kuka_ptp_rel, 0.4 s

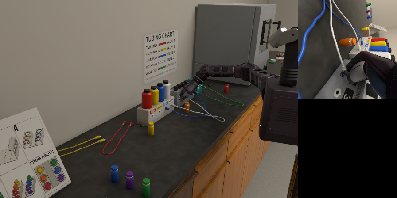R joints 87 74 -95 65 128 -55 -113, 530 -473 53, 52 -25 -82, 24 96 -14, 5, tips 17 31 104, 14 50 105, 4 48 104, -8 36 47, -18 35 43. Torso joints 705. Base. Camera 209 1151 653, 30 -89 -35, -95 -33 1

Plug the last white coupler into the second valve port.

PTP_REL {A1 1.09, A2 3.76, A3 0.00, A4 6.58, A5 -2.48, A6 1.10, A7 3.34}
GRIP(0.0)
